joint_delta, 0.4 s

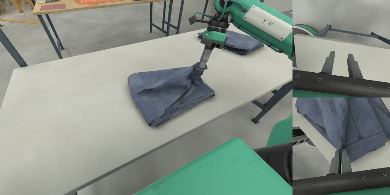R joints 105 80 -87 105 -62 107 -25, 451 -444 947, -16 29 -94, 81 -50 -30, 4. L joints 120 74 -101 122 104 -99 -41, 448 369 935, 5 0 -100, 100 1 5, 30. Torso joints 448. Base. Head -26 46. Camera 126 -35 1240, 63 -30 -72, -43 -90 0

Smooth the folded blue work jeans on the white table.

R504484448482500518377499 L501500501499501499500500 T499 B500500500
